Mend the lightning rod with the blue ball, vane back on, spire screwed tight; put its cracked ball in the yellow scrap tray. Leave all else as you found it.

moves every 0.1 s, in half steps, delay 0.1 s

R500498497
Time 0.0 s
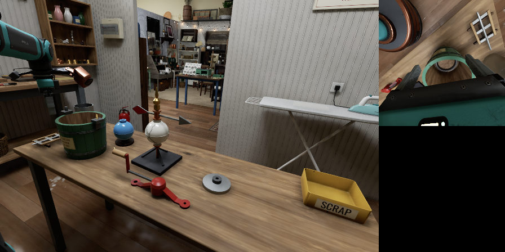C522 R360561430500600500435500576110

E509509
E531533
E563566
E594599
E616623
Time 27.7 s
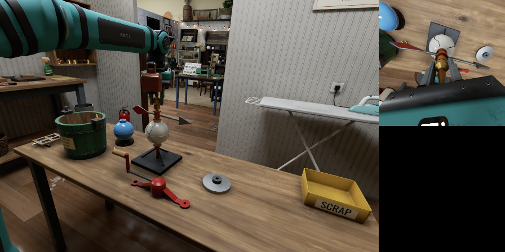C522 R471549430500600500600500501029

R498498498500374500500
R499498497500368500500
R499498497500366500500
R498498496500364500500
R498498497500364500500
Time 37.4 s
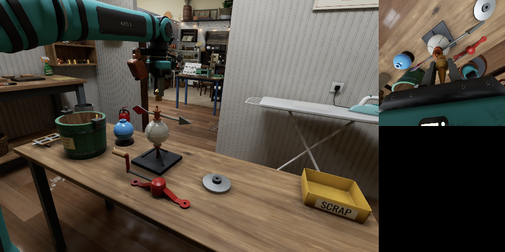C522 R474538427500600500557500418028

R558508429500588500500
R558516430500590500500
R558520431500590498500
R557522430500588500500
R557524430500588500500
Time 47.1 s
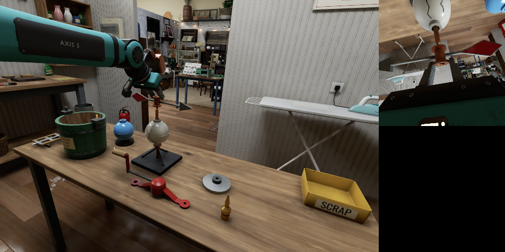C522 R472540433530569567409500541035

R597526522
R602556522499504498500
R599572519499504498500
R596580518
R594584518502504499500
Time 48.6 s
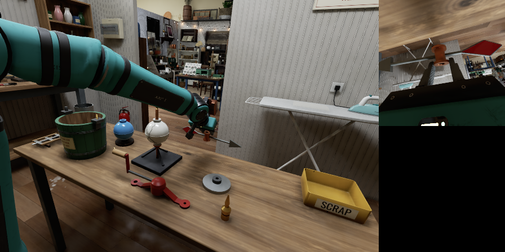C522 R530587446533569565411499546035

R521588500
R508564498
R502546499
R499532498
R499524498
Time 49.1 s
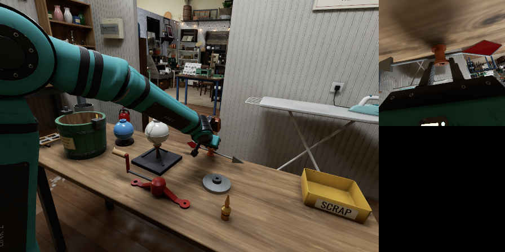C522 R535606447534568565412500547035

hold
R499504498
hold
hold
R499502498500500500515
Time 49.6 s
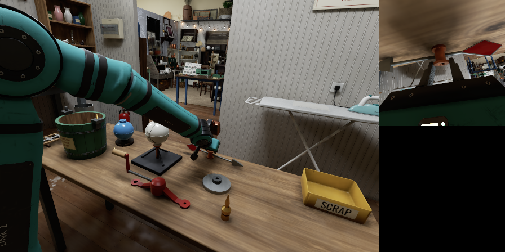C522 R535609447534568565412500547035

hold
hold
hold
R497492495500500500515
R493484488
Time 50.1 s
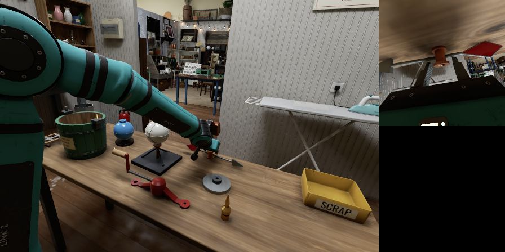C522 R535609447534568565412500547060

R485468472
R474450455
R466432439
R457420428
R451416424
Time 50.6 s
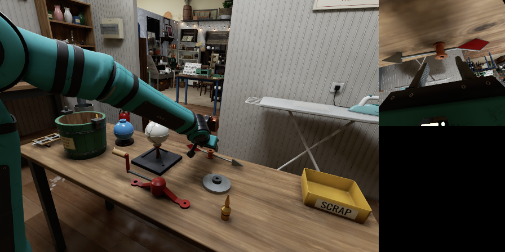C522 R531600439534568565412500547065

R446412422502500499500
R441412427
R436414430502500499500
R430416435502498499500
R424418441504498498500
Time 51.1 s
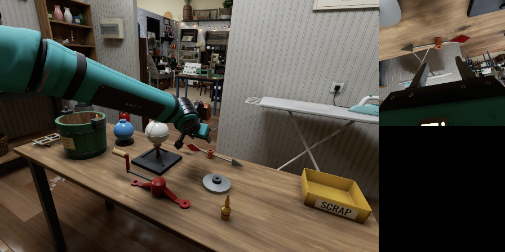C522 R518581422534567566412500547065

R415420450504498498500
R407424460505498497500
R399430474505496497500
R392438486507496496500
R386448500507496496500
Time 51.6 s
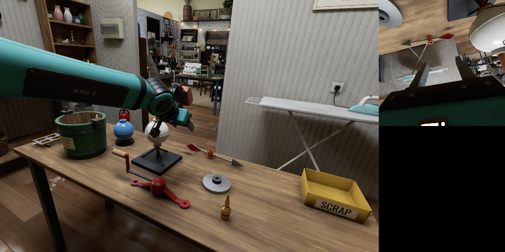C522 R498565413535564569411500545065

R381460517509494496500
R384470528510494497500
R393480536510494497500
R410486534510496498500
R435492526
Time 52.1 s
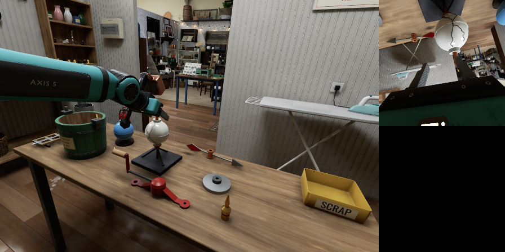C522 R474557418534558574409500542065

R458494515504496498500
R479496507
hold
hold
hold
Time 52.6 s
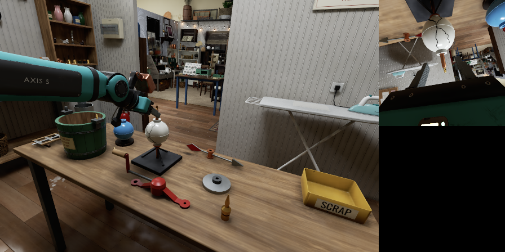C522 R467557421533556576408500540065

R502502505
R507510516
R514522533
R519532544
R517534545
R514528537
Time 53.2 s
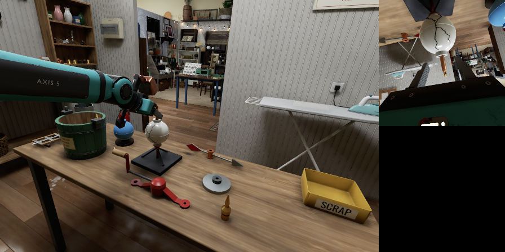C522 R469560426533556576408500540065

R509518526
R508512518
R505508511
hold
hold
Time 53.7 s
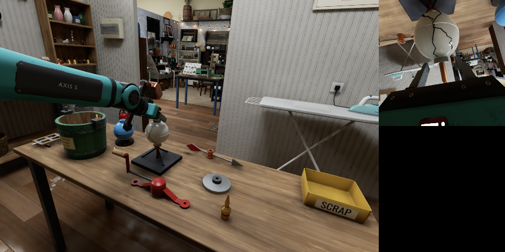C522 R472565432533556576408500540065

R499496498500502500460
R499496498500502500460
R499498498500500500460
R499498498500500500467
hold
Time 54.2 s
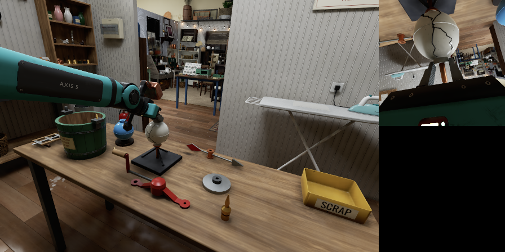C522 R472565432534556575409500541033

hold
hold
R499484498
R499468498
R499438498
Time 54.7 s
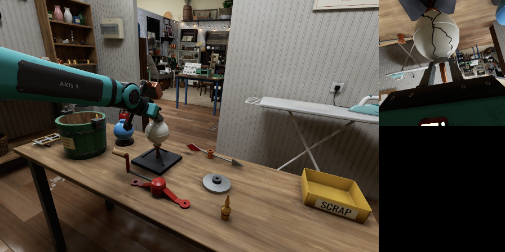C522 R472564433534557575409500541033

R498416496
R498400496502500499500
R499394498
R499394498
R497396499
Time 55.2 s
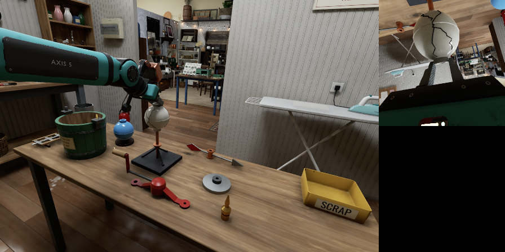C522 R472546432534557575409500541033

R497396499
R499396498
R499396498
R507398497
R538416487502506499500
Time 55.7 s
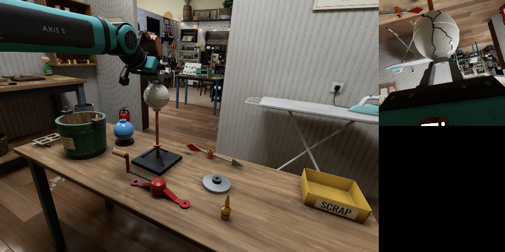C522 R472523432534557575409500541033

R576438475502512499500
R607470464502518499500
R624492458502522499500
R629510458500524500500
R631518456500524500500
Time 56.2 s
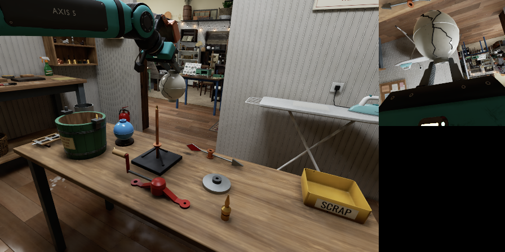C522 R491514426541556572414499550033

R630522456499522498500
R631526455501522497500
R630528455502524499500
R629530456500524500500
R627532457500524500500
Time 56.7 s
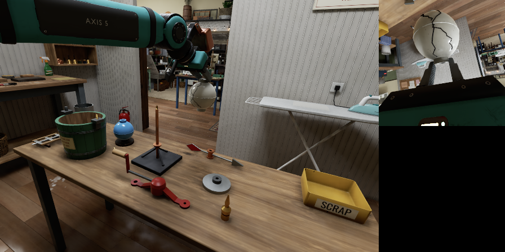C522 R521520417553556564423499564033

R626534456499522498500
R626534456500522497500
R627534455501522499500
R628534455500524500500
R626536457500524500500
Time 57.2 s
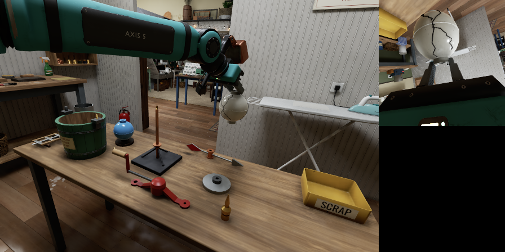C522 R549528408563556554435500576033

R625536458500522500500
R626536458501522498500
R625538456501522498500
R624538458499522497500
R622540458498522499500
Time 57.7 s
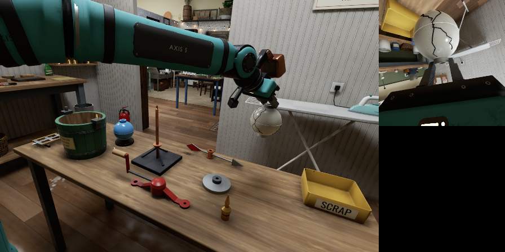C522 R577536399571556543449499586033

R622540457500522500500
R623542457500522500500
R621544457501522498500
R619546460501522498500
R618548460501522498500
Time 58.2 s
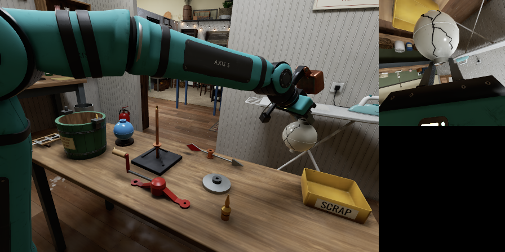C522 R605546390577557530463500593033

R617552461500522500500
R614556462501520498500
R603562464501518498500
R587562469501516498500
R560554479
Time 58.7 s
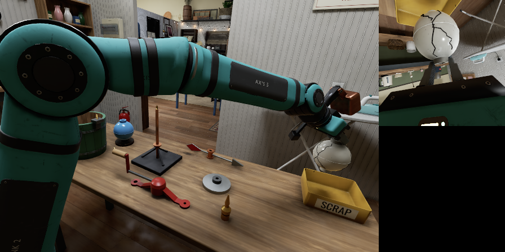C522 R631559381580556518478499598033

R533542489498506500500
R509522496
R500508500500502500500
hold
hold
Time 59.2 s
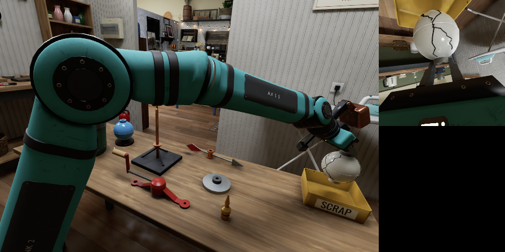C522 R637567379581557515482500598033

hold
hold
hold
R496494501
R493494503
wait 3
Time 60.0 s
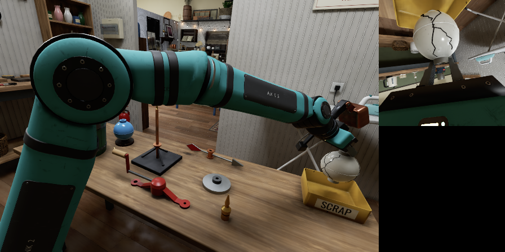C522 R637567380581557515482500598033

hold
R498506500
R498520500
R498544500
R496562501
R496568501
R496564501
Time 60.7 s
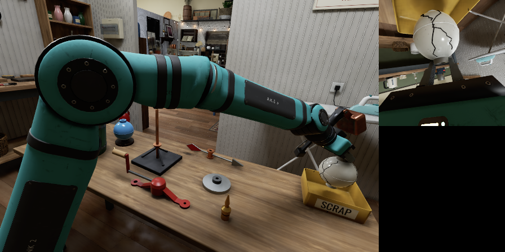C522 R637574379581556515482500598033

R496548499
R496536499
R496524499
R498518500
hold
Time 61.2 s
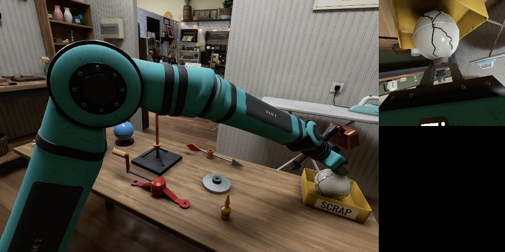C522 R637586380581557515482500598033

R498500500
hold
hold
R498500500500500500515
hold
hold
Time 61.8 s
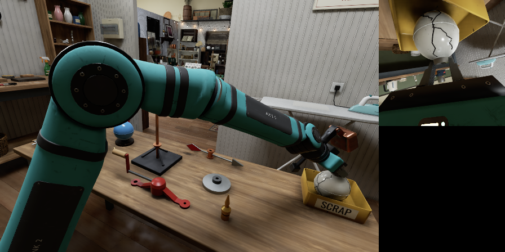C522 R637587380581556515482500598034

hold
R490492500500500500517
R480484498
R460470495
R436454492
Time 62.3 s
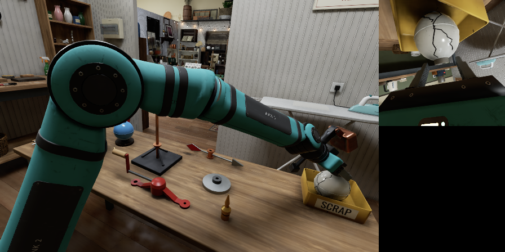C522 R636587379581556515482500598065

R411444496500494500500
R391438505500488500500
R383442516500482502500
R378448527500476502500
R377454540499470504500
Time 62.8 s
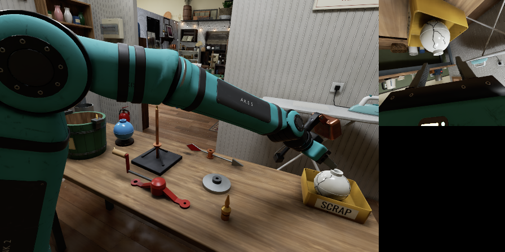C522 R617576379580556520476500597065

R376458548499466504500
R377462554499462504500
R376466559499458504500
R376468564498456504500
R375470567498456504500
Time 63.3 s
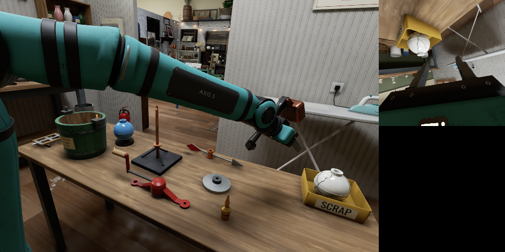C522 R590567390571558539452500588065

R375472568498456503500
R375472567498454503500
R375472565499454504500
R374472565499454504500
R372474565498454504500
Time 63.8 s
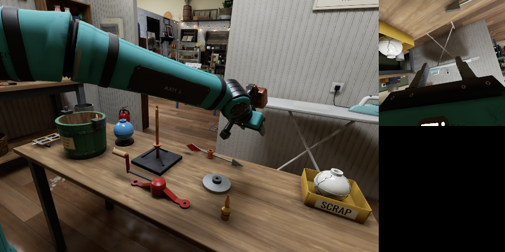C522 R563561404554561558426501567065

R373472565497454502500
R374472565497454502500
R374474563497454502500
R374472561497454504500
R374472562497454503500
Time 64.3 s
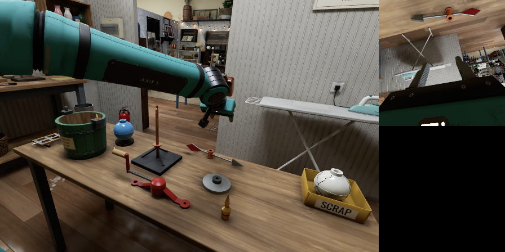C522 R535556419531563571408501539065

R373472562497454503500
R373474561497454503500
R373474559498454500500
R374472558498454500500
R373472557498454500500
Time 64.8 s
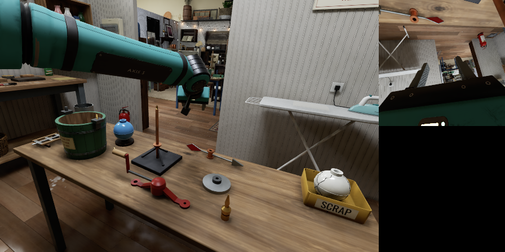C522 R507550432504565576400500506065

R373472558496454502500
R373474558496454502500
R374472556496454501500
R375474554496454499500
R375474554496456499500
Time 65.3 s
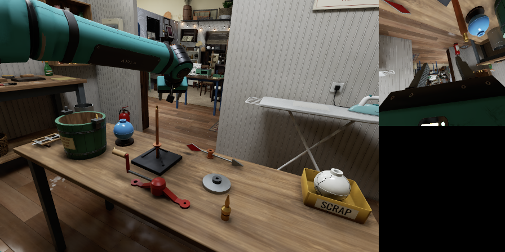C522 R479544445479567571404500471065

R376476556496456499500
R376478556497454501500
R376490554497454501500
R376506554497454501500
R382528550497458498500
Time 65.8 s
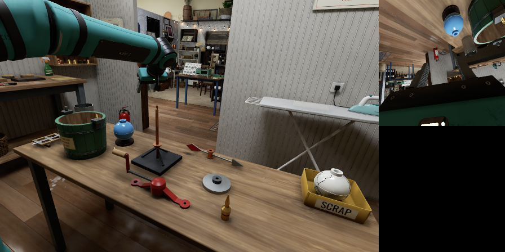C522 R452540457458569558419500441065

R392552547498460499500
R410578538499466499500
R429600530497472500500
R451612520497482500500
R468612511498488501500
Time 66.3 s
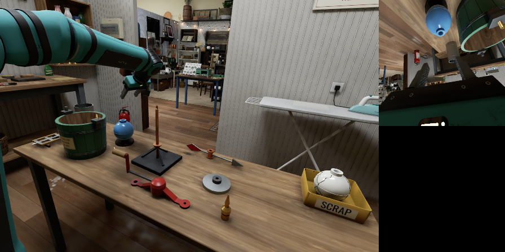C522 R429553467444571543439501421065

R484596505
R494572502
R499542498
R501518497
hold
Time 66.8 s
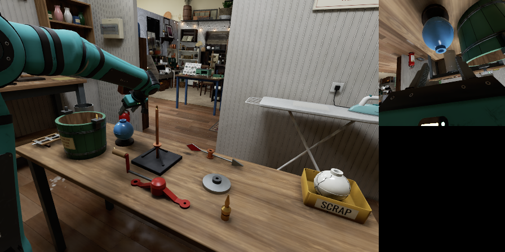C522 R425573469442571540444500417065

hold
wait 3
R501498494
hold
hold
R501496497
